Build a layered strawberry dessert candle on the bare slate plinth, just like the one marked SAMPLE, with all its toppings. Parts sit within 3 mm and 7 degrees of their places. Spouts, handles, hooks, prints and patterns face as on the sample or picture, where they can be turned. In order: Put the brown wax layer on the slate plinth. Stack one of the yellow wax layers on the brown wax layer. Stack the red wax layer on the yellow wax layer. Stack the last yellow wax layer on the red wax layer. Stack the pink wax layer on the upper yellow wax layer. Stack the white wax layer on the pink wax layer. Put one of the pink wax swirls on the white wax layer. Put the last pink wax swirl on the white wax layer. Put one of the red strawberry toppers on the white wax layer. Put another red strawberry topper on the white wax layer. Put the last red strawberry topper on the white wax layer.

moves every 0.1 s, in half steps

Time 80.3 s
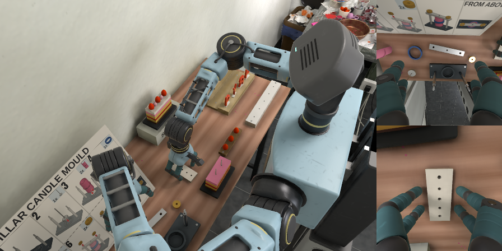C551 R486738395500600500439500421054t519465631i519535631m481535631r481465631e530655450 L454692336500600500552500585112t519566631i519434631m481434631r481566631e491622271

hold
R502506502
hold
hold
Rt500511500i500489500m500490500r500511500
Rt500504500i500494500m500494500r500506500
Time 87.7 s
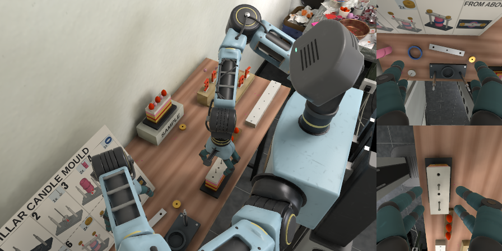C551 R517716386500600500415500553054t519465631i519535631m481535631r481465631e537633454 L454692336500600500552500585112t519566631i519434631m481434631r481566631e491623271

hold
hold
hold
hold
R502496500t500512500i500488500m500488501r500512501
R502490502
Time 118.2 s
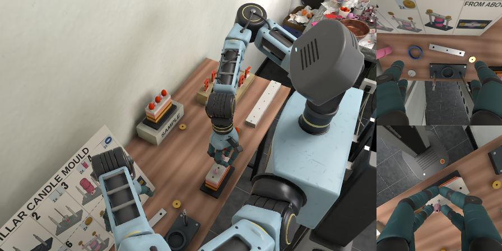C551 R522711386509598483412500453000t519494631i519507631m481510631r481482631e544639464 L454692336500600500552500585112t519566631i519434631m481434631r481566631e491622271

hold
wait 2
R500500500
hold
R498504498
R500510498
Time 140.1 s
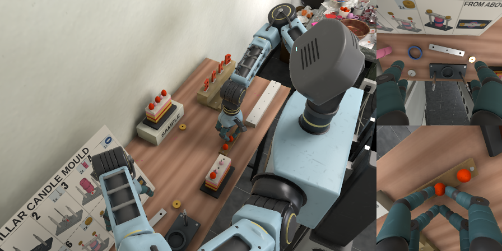C551 R530735430500600500411500454012t519487631i519516631m481506630r481495630e577651483 L454692337500600500552500585112t519566631i519434631m481434631r481566631e491622271

Rt500510496m500486493
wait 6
R502498500
hold
R502494500
R502490500
R502480498
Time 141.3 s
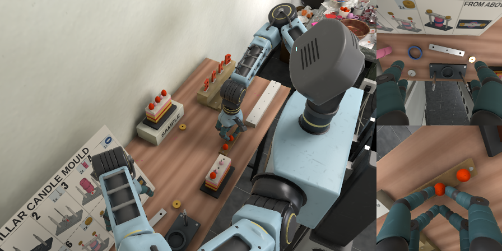C551 R530734430500600500411500454012t519487631i519515631m481506630r481495630e577651483 L454692337500600500552500585112t519566631i519434631m481434631r481566631e491622271

R499466492500504500500
R497452480500508500500
R492440463500516500500
R484432442500524500500
R476428419500534500500e420456471
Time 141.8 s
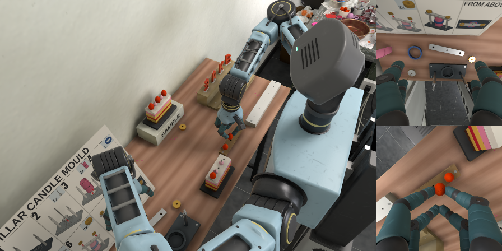C551 R528723423500600500407500463012t519487631i519515631m481506630r481495630e574647482 L454692337500600500552500585112t519566631i519434631m481434631r481566631e490622271

R471426404500540500500e401448454
R469426392500546500500
R469430390500548500500
R471438389498548500500
R473454401498546500500
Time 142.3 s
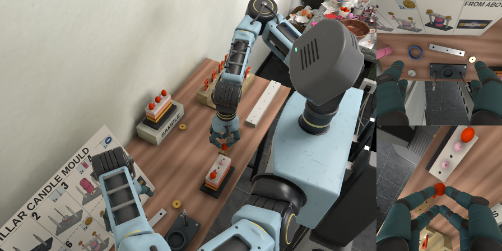C551 R521708401500600501400500496012t519487631i519515631m481506630r481495630e553637471 L454692336500600500552500585112t519566631i519434631m481434631r481566631e490622271

R477476417498544500500
R485500438498538500500
R491520459498530502500
R496526478498520502500
R499524492498512502500
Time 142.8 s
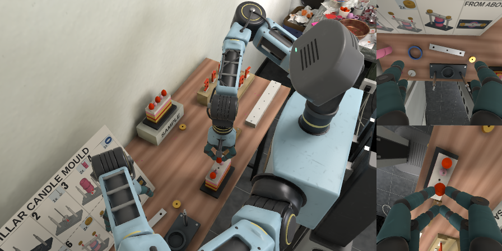C551 R518709390500600501402500519012t519487631i519515631m481506630r481495630e542635460 L454692336500600500552500585112t519566631i519434631m481434631r481566631e491622271

R502516498
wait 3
R502500502
hold
Rt500513495i500478490m500482490r500518490
R502502502t500522489i500466480m500470480r500530479
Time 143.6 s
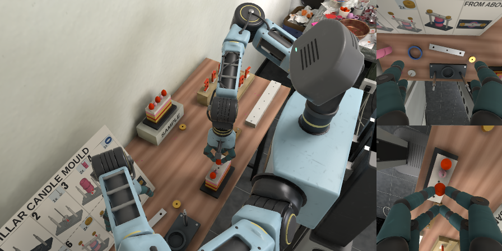C551 R518711390500600500402499520012t519488631i519515631m481506630r481495630e541636460 L454692336500600500552500585112t519566631i519434631m481434631r481566631e491622271

R504504501t500528483i500458470m500463469r500537468
R504512501i500458469r500538468e497500496
R506518499m500463469
R504524499
R504524501
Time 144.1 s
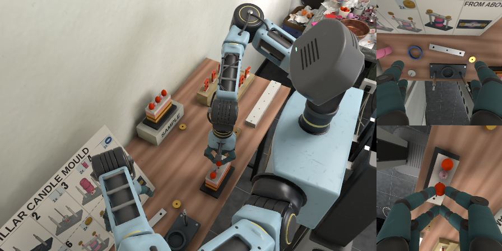C551 R518714390500600500402500520010t519489630i519515631m481505630r481496630e540636460 L454692336500600500552500585112t519566631i519434631m481434631r481566631e490622271

R502522502
R502518502
R502516502500500500500
R502514502
R502514500
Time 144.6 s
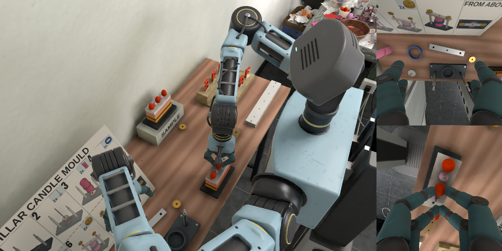C551 R518717390500600500402500520010t519489630i519515631m481505630r481496630e539638460 L454692336500600500552500585112t519566631i519434631m481434631r481566631e490622271

R502516500
R502514502
R502512502
hold
hold
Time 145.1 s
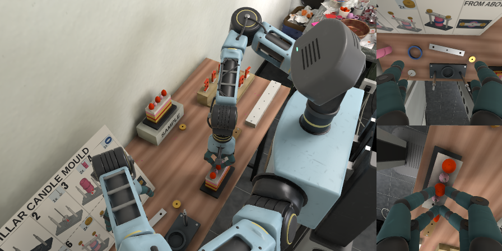C551 R518719390499600500402499520010t519488630i519514630m481505630r481496630e539639460 L454692336500600500552500585112t519566631i519434631m481434631r481566631e490622271

R502506502t500521489i500466479m500470478r500530478
R504500501t500508497i500487495m500489494r500511494
Rt500499500i500501500m500501500r500499500
Rt500497500i500503500m500503500r500497500
Rt500495500i500505500m500505500r500495500
Rt500490500i500510500m500513500r500486500
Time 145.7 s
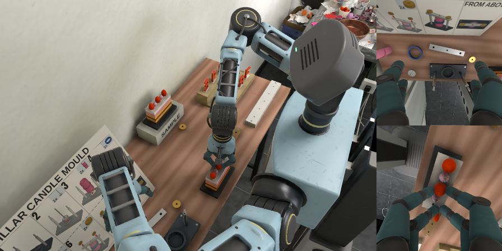C551 R518719390500600500402500520017t519485630i519518631m481508630r481492630e539639460 L454693336500600500552500585112t519566631i519434631m481434631r481566631e490622271

Rt500490501i500510500m500513501
R502498500t500496501i500504500m500511501r500489501
Ri500498501
Ri500496500
R502498502
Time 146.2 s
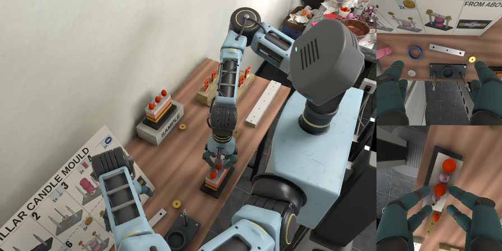C551 R518719390500600500402500520029t519478631i519523631m481521631r481479631e539639459 L454692336500600500552500585112t519566631i519434631m481434631r481566631e491622271

R502496502m500501500
R502492502
R502488500
R502478502
R503466504
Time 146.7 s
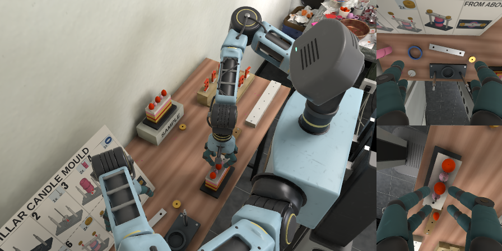C551 R518717390500600500402500520028t519478631i519522631m481522631r481479631e540638460 L454692336500600500552500585112t519566631i519434631m481434631r481566631e490622271

R504460511500502500500
R506462523
R509478543
R515498564500502500500e553498548
R523522583e567508557
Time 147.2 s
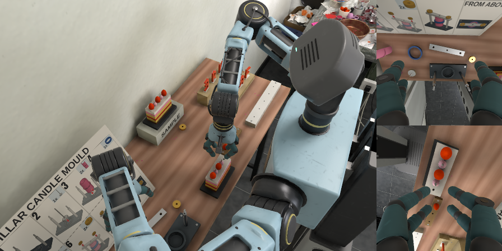C551 R519711396500600500402500521028t519478631i519522631m481522631r481479631e546636465 L454692336500600500552500585112t519566631i519434631m481434631r481566631e490622271

R531542596
R535554599
R536560593
R532556578
R525548561
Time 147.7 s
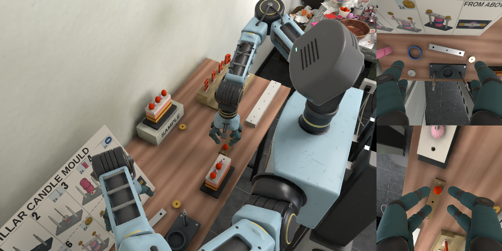C551 R525721416500600499402500522028t519478631i519522631m481522631r481479631e563642478 L454692337500600500552500585112t519566631i519434631m481434631r481566631e491623271

R517538540
R510526523
R506516509
hold
hold
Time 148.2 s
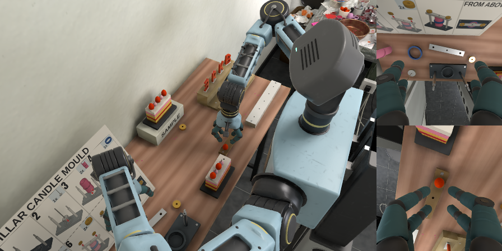C551 R528727421500600500402500522028t519478631i519522631m481522631r481479631e568645480 L454692337500600500552500585112t519566631i519434631m481434631r481566631e491623271

hold
R502504500
R502510500
R502520498
R502528498e487508498
R502532500e485510495
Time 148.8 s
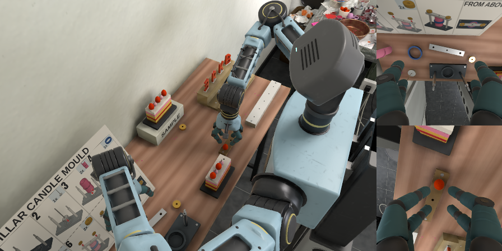C551 R527730421500600500402500522028t519478631i519522631m481522631r481479631e566647480 L454692337500600500552500585112t519566631i519434631m481434631r481566631e491623271

R502530500
R502520500
R502512500
R502506500
hold
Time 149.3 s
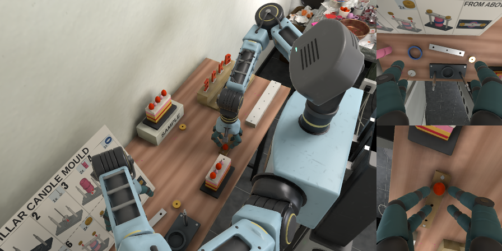C551 R527734421500600500402500522028t519478631i519522631m481522631r481479631e565648480 L454692337500600500552500585112t519566631i519434631m481434631r481566631e491622271

hold
hold
Rt500505500i500495500m500495500r500505500
hold
Rt500505500r500505500
Rt500505500i500496500m500495500r500506500
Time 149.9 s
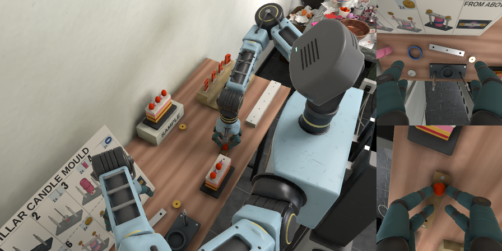C551 R527735421500600500402500522018t519483631i519518631m481517631r481483631e565648480 L454692337500600500552500585112t519566631i519434631m481434631r481566631e491622271

Rt500505500i500496500m500495500r500505500
Rt500505500i500496500m500495500r500505500
Rt500500499i500501500m500495500r500506500
Rt500499500m500495500r500505500
Rm500495500r500506500
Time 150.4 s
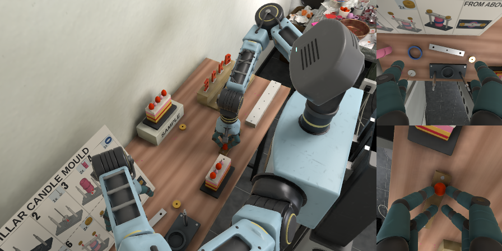C551 R527735421500600500402500522017t519485631i519518631m481510631r481491631e565648480 L454692337500600500552500585112t519566631i519434631m481434631r481566631e491622271

Ri500499500m500495500r500506500
Rm500495500
Rt500503499i500497499m500498499r500503499
Rt500508498i500490497m500492496r500509496
Rt500511496i500485494m500486493r500514492
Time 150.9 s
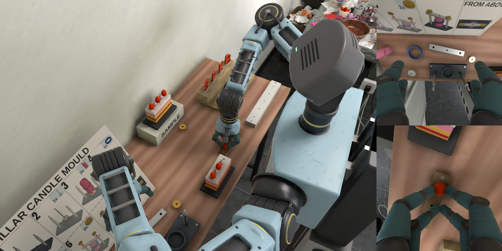C551 R527735421500600500402500522013t519487631i519516631m481507631r481495631e565648480 L454692337500600500552500585112t519566631i519434631m481434631r481566631e491622271

Rt500511495i500483493m500484492r500516491
Rt500511495i500483493
Rt500510496
hold
hold
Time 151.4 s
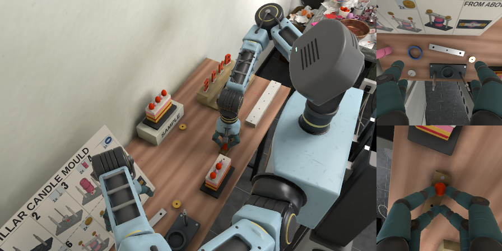C551 R527735421500600500402500522012t519488630i519516631m481507631r481496631e565648480 L454692337500600500552500585112t519566631i519434631m481434631r481566631e491622271

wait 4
R502496500
R502492500
R502484500
R502476498
R500460488
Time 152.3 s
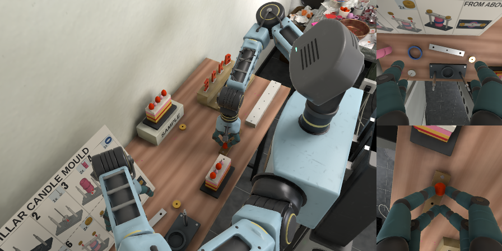C551 R527732420500600500402500522012t519488630i519516631m481507631r481496631e565647480 L454692337500600500552500585112t519566631i519434631m481434631r481566631e491622271

R498444474
R492428453
R491418435e452456468
R486418421500498500500e438452456
R488426417e435456450
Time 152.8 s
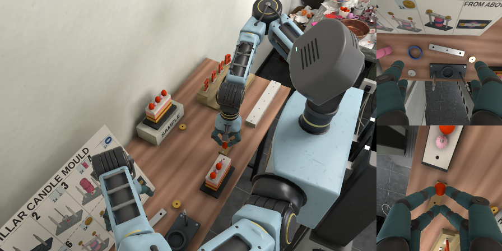C551 R525716409500600501402499521012t519488630i519516631m481507631r481496631e559640475 L454692337500600500552500585112t519566631i519434631m481434631r481566631e490622271

R489444423e442468455
R493462438e452478460
R495482460498498500500
R499496480
hold
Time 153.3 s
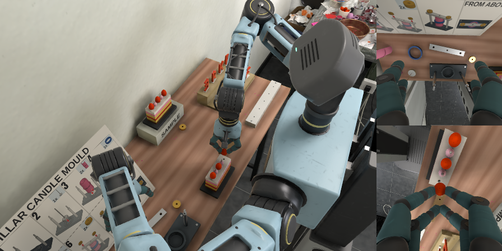C551 R523710399500600501402500520012t519488630i519516631m481507631r481496631e549635468 L454692336500600500552500585112t519566631i519434631m481434631r481566631e490622271

hold
hold
hold
R502502500t500517492i500472485m500475484r500525483
R504506499t500526485i500460473m500463471r500536470
R504512501t500528483i500458469m500461467r500538466
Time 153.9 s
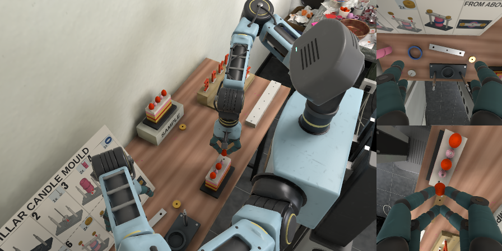C551 R523711399500600500402500520010t519488630i519515631m481506630r481496630e549635467 L454692336500600500552500585112t519566631i519434631m481434631r481566631e491622271

R504518501
R504524501
R504526501
R502522502
R502518500
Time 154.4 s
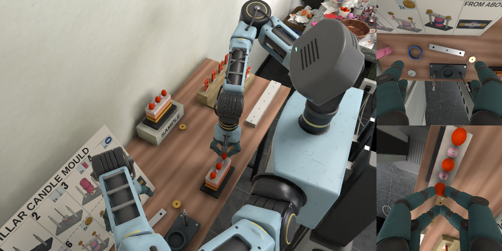C551 R524716399500600500402500520010t519489630i519515630m481506630r481496630e548638467 L454692336500600500552500585112t519566631i519434631m481434631r481566631e490622271

R502516500
R502516500
R504514499
R504516501
R504514501
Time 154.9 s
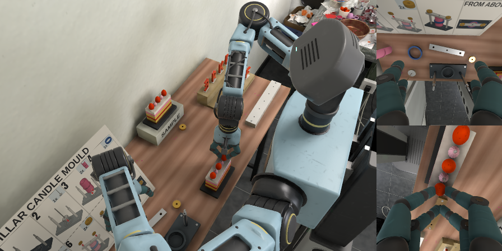C551 R524719399499600500402499520010t519489630i519515630m481506630r481496630e547639467 L454692336500600500552500585112t519566631i519434631m481434631r481566631e490622271

R502512502
hold
hold
R502506500t500521489i500467480m500469478r500531477
R502500500t500508497i500488495m500488494r500512494
Rt500499500i500501500m500501500r500499500
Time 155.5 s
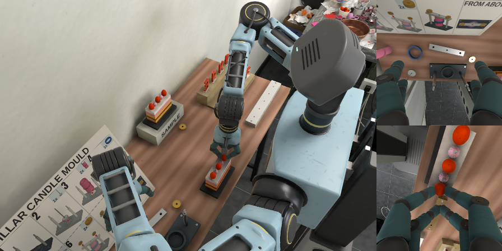C551 R524719399499600499402499520011t519488630i519515630m481506630r481496630e547639468 L454693336500600500552500585112t519566631i519434631m481434631r481566631e490622271

Rt500497500i500503500m500503500r500497500
Rt500495500i500505500m500505500r500495500
Rt500490500i500510500m500513500r500485500
Rt500488500i500510500
Rt500495500i500504500m500510500r500488500
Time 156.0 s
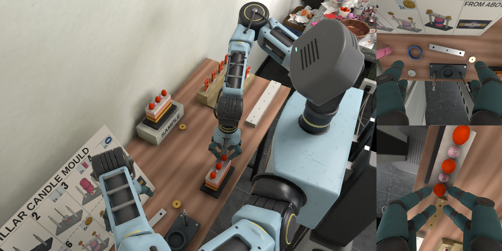C551 R524719399500600500402500520030t519478630i519524631m481517631r481484631e547639467 L454692336500600500552500585112t519566631i519434631m481434631r481566631e491622271

Rt500500501i500498500
Rm500503500
R504498501
R502496502
R502492502
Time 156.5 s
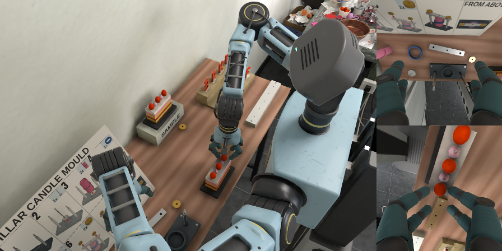C551 R524719399500600500402500520028t519478631i519522631m481522631r481478631e547639467 L454692336500600500552500585112t519566631i519434631m481434631r481566631e491622271

R502488500
R502478498
R499466494
R495452483
R488444466e483470474
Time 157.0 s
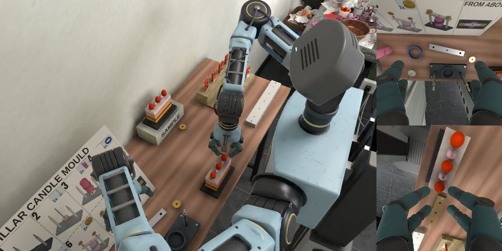C551 R523713398499600500402499520028t519478631i519522631m481522631r481478631e548637467 L454692337500600500552500585112t519566631i519434631m481434631r481566631e490622271

R486442444e468466455
R482444422
R485452401
R489460388
R493470388
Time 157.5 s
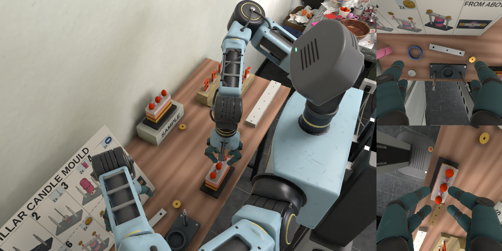C551 R519702381500600501402500520028t519478631i519522631m481522631r481478631e538631453 L454692336500600500552500585112t519566631i519434631m481434631r481566631e491622271

R497476399
R498482419
R498486443
R500492465498500500500
R501494484
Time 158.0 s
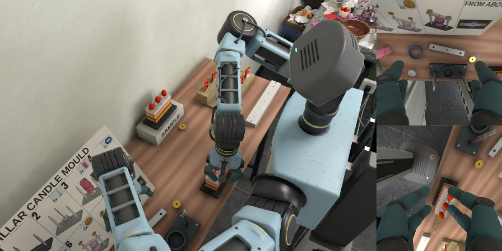C551 R518699365500600501402500520028t519478631i519522631m481522631r481478631e531629439 L454692336500600500552500585112t519566631i519434631m481434631r481566631e490622271

hold
hold
hold
hold
hold
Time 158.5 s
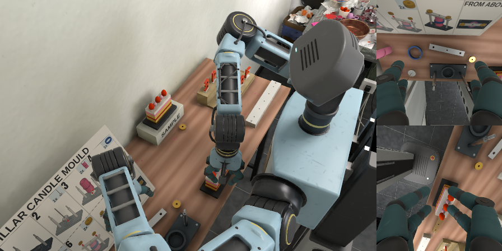C551 R518698364500600500402500520028t519478631i519522631m481522631r481478631e530629438 L454692336500600500552500585112t519566631i519434631m481434631r481566631e491622271

hold
hold
hold
hold
hold
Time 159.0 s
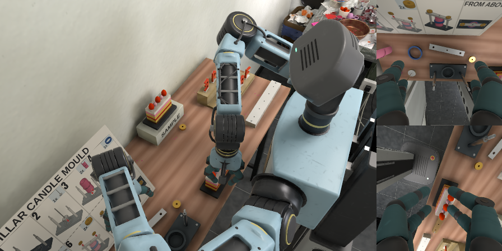C551 R518698364500600500402500520028t519478631i519522631m481522631r481478631e530630438 L454692336500600500552500585112t519566631i519434631m481434631r481566631e491622271

done
